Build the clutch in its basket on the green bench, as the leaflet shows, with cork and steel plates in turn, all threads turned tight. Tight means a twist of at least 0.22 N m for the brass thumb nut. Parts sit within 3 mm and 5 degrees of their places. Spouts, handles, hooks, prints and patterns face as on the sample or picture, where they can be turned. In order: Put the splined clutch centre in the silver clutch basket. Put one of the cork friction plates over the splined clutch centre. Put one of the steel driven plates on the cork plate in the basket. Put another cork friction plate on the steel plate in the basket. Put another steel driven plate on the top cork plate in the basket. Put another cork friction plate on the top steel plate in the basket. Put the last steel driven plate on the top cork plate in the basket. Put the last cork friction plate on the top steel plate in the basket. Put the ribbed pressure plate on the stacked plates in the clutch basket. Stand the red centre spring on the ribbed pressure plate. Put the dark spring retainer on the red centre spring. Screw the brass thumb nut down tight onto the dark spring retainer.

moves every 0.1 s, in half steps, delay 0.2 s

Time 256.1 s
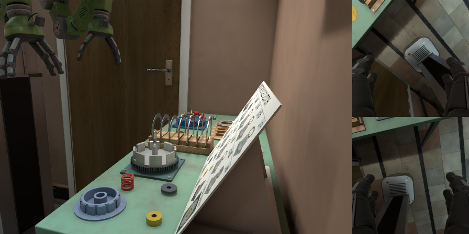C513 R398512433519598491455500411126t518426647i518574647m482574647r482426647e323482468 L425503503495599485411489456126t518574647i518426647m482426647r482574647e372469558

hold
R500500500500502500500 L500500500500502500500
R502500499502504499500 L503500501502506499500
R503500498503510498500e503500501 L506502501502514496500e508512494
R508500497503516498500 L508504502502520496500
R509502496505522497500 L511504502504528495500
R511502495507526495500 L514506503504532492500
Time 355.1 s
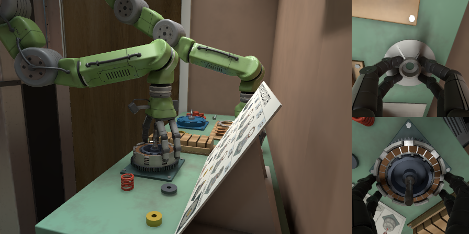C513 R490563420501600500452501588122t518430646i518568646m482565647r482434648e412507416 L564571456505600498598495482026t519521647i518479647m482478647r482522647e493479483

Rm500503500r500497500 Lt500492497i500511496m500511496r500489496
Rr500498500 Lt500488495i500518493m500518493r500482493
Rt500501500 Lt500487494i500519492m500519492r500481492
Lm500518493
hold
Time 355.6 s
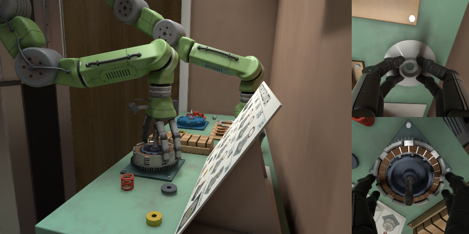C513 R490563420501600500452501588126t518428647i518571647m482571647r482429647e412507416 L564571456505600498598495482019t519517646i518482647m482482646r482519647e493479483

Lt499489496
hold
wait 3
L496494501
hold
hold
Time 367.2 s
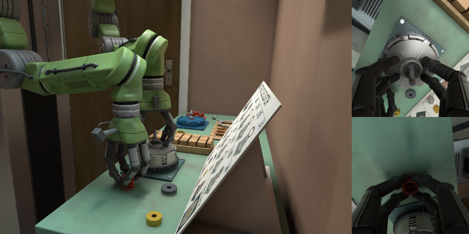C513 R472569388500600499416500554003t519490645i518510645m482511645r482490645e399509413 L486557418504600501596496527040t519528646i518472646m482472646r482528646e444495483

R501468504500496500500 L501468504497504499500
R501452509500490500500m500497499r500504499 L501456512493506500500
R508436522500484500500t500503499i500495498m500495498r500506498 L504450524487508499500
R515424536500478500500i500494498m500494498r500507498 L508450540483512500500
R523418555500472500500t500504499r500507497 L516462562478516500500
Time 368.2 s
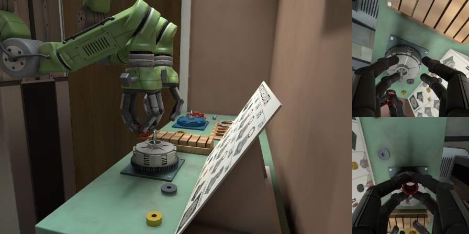C513 R481541405501600499403501525003t519491645i518510645m482510645r482490646e406502413 L492544437502597475600500508041t519528647i518471646m482472646r482528646e435496502

R519498545502484499500t499501499i500497499m500498499r500503498 L520546578482516498500
R512506528502490499500t500503499i500494498m500495499r500506498 L514544563484512499500
R504506512i500494497m500494498r500507497 L510532542489508498500
R499502503500498500500t500504499m500494498 L505520525494506499500
L501508512
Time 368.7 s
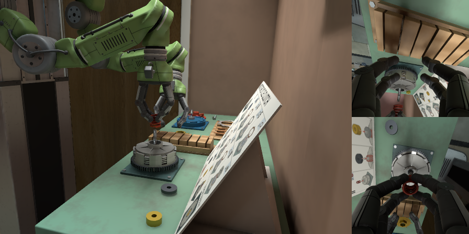C513 R487539418500600500400500509003t519490645i518510645m482511645r482490645e413500416 L498555459497590456600500494041t519528647i518471646m482472646r482528646e425500508

Rt500502499i500496498m500496498r500506498
Rm500497499r500505498
Rt500501499i500497499m500498499r500504498
hold
Rm500497498r500505498
R497498499t499503499i500494498m500495498r500506498 L500500500
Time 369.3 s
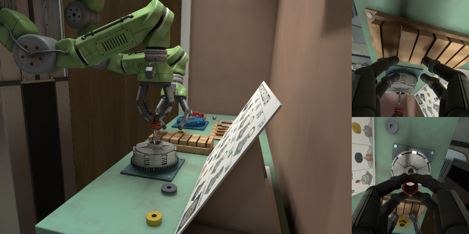C513 R487539418500600499400500509004t519490645i518510645m482511645r482490645e413500416 L498556460496590456600500493041t519528647i518471646m482472646r482528646e426501507

Rm500494498r500507498 L499500498
hold
Rr500507497
Rm500495498
Ri500495498m500496498r500506497
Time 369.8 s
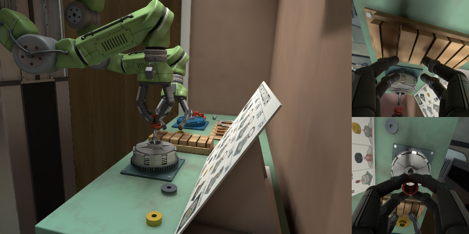C513 R486539418500600500400500509003t519490645i518509645m482510645r482490646e413500416 L498556460496590456600500493041t519528647i518471646m482472646r482528646e426501507

R497504499t500502499i500496498r500504498
R497512499501500497500
R497526499m500496499r500505498
R497544499t500503499i500495498m500495499r500506498
R497552499i500494498m500495498r500507497
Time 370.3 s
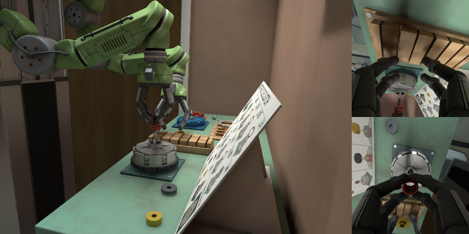C513 R486541418501600500400501509003t519490645i518509645m482510645r482490645e412501416 L498556460496590456600500493041t519528647i518471646m482472646r482528646e426501507

R497546499
R497534499
R498518501i500495498m500496498r500506498
R498506501t499502499i500496498r500505498
Rm500497499
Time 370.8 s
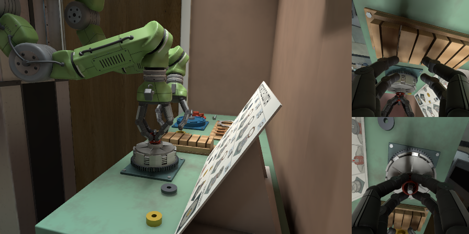C513 R486553418501600500400501509003t519490645i518509645m482510645r482490645e410505416 L498556460496590456600500493041t519528647i518471646m482472646r482528646e426501507

hold
R497498499
Rt500503499i500495498m500495498r500506498
R497500499t500502499i500496498m500496498r500505498
Rt500496500i500502500m500502500r500498500
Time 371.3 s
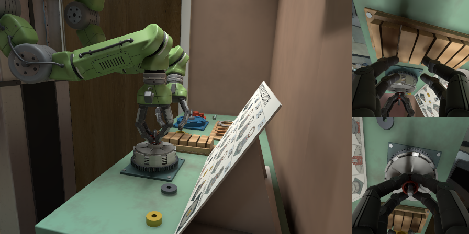C513 R486554418501600500400502509003t519490645i518509645m482510645r482490645e410505416 L498556460496590456600500493041t519528647i518471646m482472646r482528646e426501507

Rt500490501i500509501m500509501r500491501
Rt500489501i500512501m500511501r500489501
Rt500491501i500512501m500510501r500489501
Rt500496501i500506501m500505501r500495501
Rr500498500
hold
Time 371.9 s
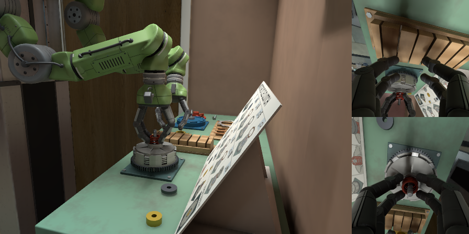C513 R486554418502600500400502509026t519479646i518521646m482521646r482479647e410505416 L498556460496590456600500493041t519528647i518471646m482472646r482528646e426501507

Ri500499500
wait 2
R498494501t500496500i500504500m500504500r500496500
R498486501
R499474498500498500500
R498466497500494500500
R502460489500490500500
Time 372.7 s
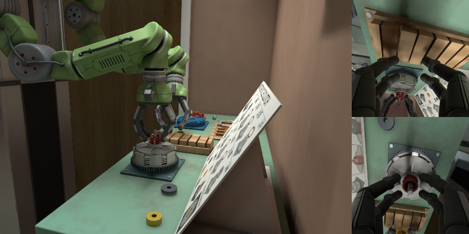C513 R486552418502600500400502509034t519475647i518525647m482525647r482475647e410505416 L498556460496590456600500493041t519528647i518471646m482472646r482528646e426501507

R505460479500486500500
R511472463500482500500
R515490448500480500500
R518512434500478500500
R521532425498476501500
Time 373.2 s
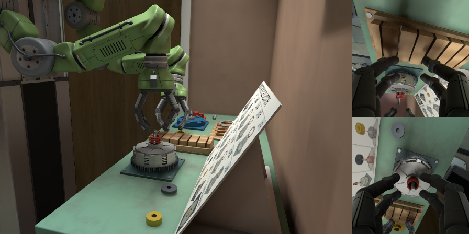C513 R489543410502600500400502494036t519474647i518526647m482526647r482474647e414501414 L498556460496590456600500493041t519528647i518471646m482472646r482528646e426501507

R524546423498476501500
R522554426500476500500
R518558434499478498500
R514554447499480498500
R509546464499482498500 L498498501
